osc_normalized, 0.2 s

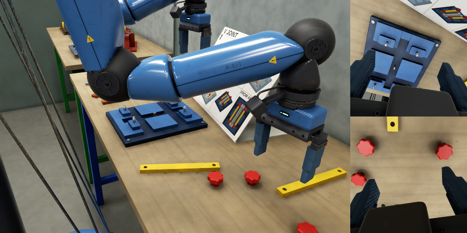R 372 -479 984, 0 0 -100, 0 -100 0, 94. L 530 -15 1073, 0 0 -100, 0 -100 0, 94. Base. Camera -58 -714 1303, 53 72 -45, 81 -59 1

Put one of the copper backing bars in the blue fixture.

[0.000, 0.000, 0.000, 0.000, 0.000, 0.000, -1.00, 0.000, 0.000, 0.000, 0.000, 0.000, 0.000, -1.00, 0.002, -0.003, 0.000]
